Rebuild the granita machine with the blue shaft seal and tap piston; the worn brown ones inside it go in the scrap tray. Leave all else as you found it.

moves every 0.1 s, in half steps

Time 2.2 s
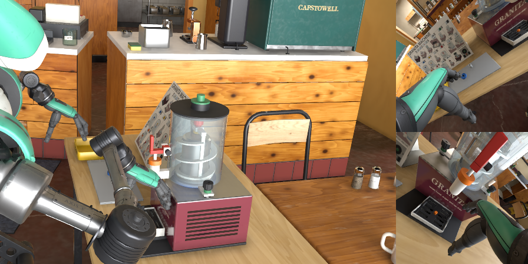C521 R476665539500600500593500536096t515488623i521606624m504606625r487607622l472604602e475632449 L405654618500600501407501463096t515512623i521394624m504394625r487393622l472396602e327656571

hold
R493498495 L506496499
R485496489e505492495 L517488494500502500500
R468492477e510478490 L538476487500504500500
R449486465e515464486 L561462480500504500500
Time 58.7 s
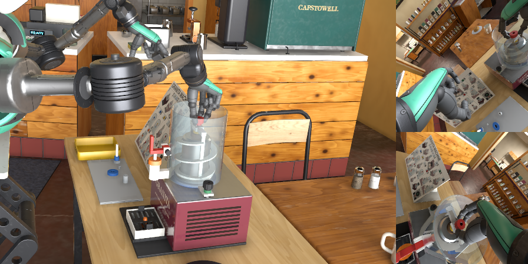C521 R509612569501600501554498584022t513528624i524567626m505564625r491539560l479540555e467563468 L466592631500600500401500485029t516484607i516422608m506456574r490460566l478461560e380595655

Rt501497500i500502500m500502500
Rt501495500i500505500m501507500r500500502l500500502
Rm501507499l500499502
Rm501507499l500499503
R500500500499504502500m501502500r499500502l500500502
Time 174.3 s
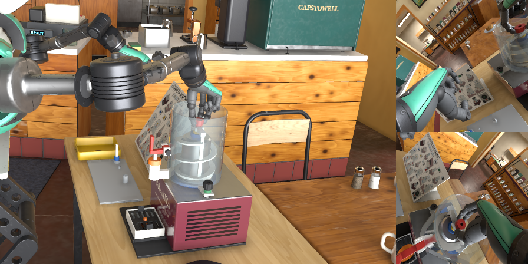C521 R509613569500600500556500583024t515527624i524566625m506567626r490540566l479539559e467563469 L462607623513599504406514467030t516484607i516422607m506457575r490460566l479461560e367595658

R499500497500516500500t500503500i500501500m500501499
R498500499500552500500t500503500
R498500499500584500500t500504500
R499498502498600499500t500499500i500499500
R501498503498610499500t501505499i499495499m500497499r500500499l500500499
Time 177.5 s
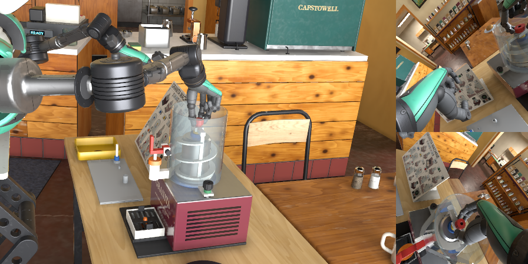C521 R509613568500600500556500583026t515527624i524568625m506567625r490540566l479539560e467563469 L462607623513599504406514467030t516484607i516422607m506457575r490460566l479461560e367595658

Ri500496500m500501500
Rt500504500i500496500
R501500498500526500500t500501500i500499500m500497499
R501500498500564500500t500506498i499497499m500494498r500500498l500500499
R500500500500590500500t501509497i499495498m500493498r500500497l500500497
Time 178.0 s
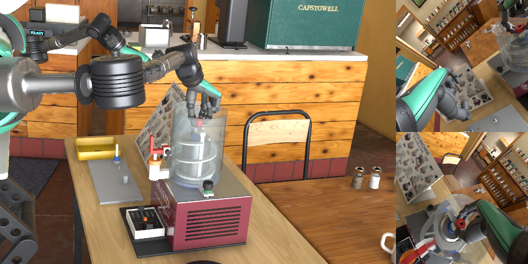C521 R509613569499600500573500569021t515530624i524565626m506567625r490540566l479539559e467561470 L462607623513599504406514467030t516484607i516422607m506457575r490460566l479461560e367595658

R500500500498604499500t501510497i499494498m500493498r500500497
R501498498498612499500t503509498r500500497l501500497
R502498497499614497500t505511497m499491497r500500497
R502496497501614498500t507513496i498493498r500500497l501501498
R500496500500612500500t508515496i498492498r500500497l500500498
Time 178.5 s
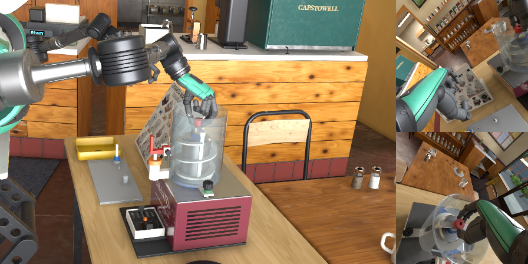C521 R509613568500600501597501475018t510530623i525565625m506561624r490540561l479540555e467557491 L462607623513599504406514467030t516484607i516422607m506457575r490460566l479461560e367595658

R498498503498596499500t510516495m500498499r500500497l500500498
R500498507498554499500t511515496m500499500l500500498
Rt513514496r500501498l500501498
Rm500497498
Rt514514496m500496498l500501499
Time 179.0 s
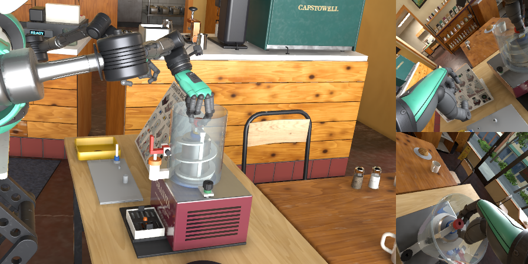C521 R508613568500600499577500436015t509532623i524564625m506560623r491540558l479541552e464559504 L462607623513599504406514467030t516484607i516422607m506457575r490460566l479461560e367595658

Rt508508498i499495498m500498499
Rt501502500i500499500m500500501
Rt499499500i500501500m500502501l500499501
Rt500499500i500502500m500502500
Rt501498500i500502500m500503500
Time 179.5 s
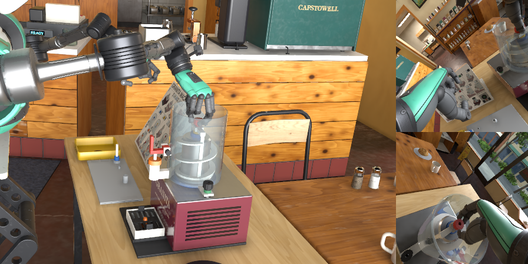C521 R508613568500600499577499436019t508529623i524565625m506562624r491541557l478540552e464558504 L462607623513599504406514467030t516484607i516422607m506457575r490460566l479461560e367595658

Rt501498500i500503500m500503500
Rt503493500i500506500m500508501r500500502l500500502
Rt506492501m500508501r500500504l501498503
Rt505495501r500499503l501498503
Ri499501500r499500505l501499503
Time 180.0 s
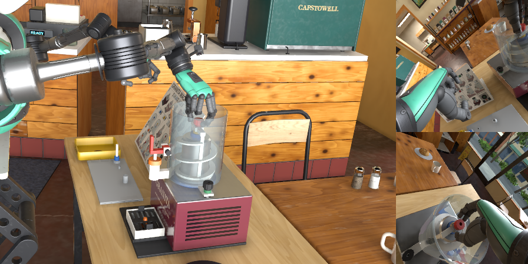C521 R509613569500600500577500436035t513521624i524572625m506571625r491540561l479538555e464559504 L462607623513599504406514467030t516484607i516422607m506457575r490460566l479461560e367595658

R498494499t502497500i499504500m501505500
R500482500t501493500i500507500m501508500r500501503l500500502
R500466500500498500500r500500502
R500450500500492500500i500504500r500500502l500500501
R499438497500484500500l500501501
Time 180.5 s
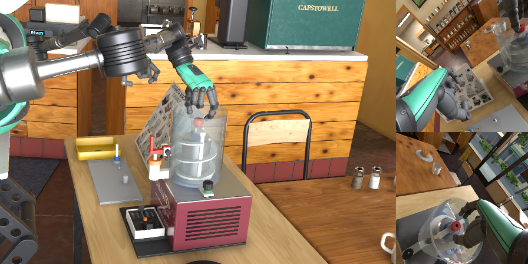C521 R509608569500600500578500437048t515515624i524578625m507579625r490540565l479538558e464555503 L462607623513599504406514467030t516484607i516422607m506457575r490460566l479461560e367595658

R500434493500474500500
R505442477500466500500t500496500i500504500m500504500
R511464450500462500500t500491500i500509500m500509500l500500501
R515488424501462503500
R518502409501462503500
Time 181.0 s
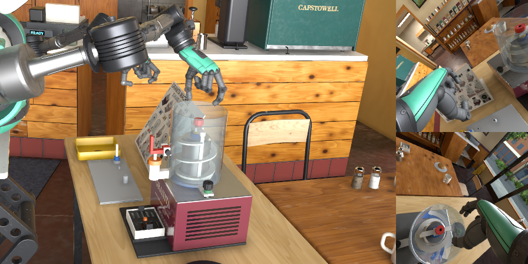C521 R510595559500600500594500465064t514508624i524587625m507587625r490540566l478539560e465549485 L462607624513599504406514467030t516484607i516422607m506457575r490460566l479461560e367595658

R519508403500462500500
R517510402500462500500
R517510402500462500500
R519510403499462502500
R520512406499462502500
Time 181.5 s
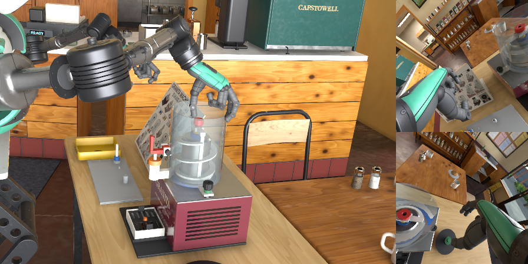C521 R515597533500600500600500500067t514506624i524588625m507588625r490540566l478539560e460555453 L462607623513599504406514467030t516484607i516422607m506457575r490460566l479461560e367595658

R518518409502462501500
R515526417502462501500
R514540426500464500500
R512556437500472500500
R508580450499482502500
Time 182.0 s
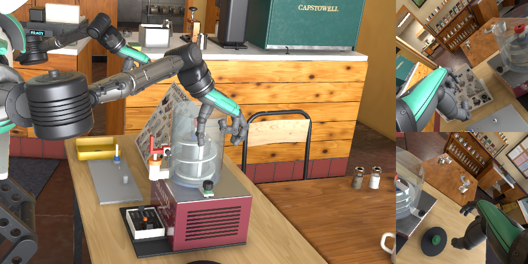C521 R519605513500600501595500530067t514506624i524588625m507588625r490540566l478539560e449565433 L462607623513599504406514467030t516484607i516422607m506457575r490460566l479461560e367595658

R506598464499488502500
R505608477500492500500
R502610485501494498500
R499610490500494500500
R499610490500494500500e503518502
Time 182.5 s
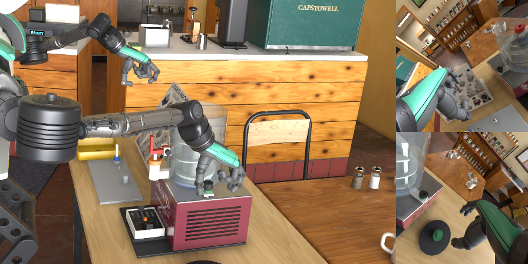C521 R521635505499600500592501540067t514506624i524588625m507588625r490540566l478539560e446573430 L462607623513599504406514467030t516484607i516422607m506457575r490460566l479461560e367595658

R502610489501492498500
R502608489501492498500
R499610490500494500500
R501608491500494500500
R501600491501494498500
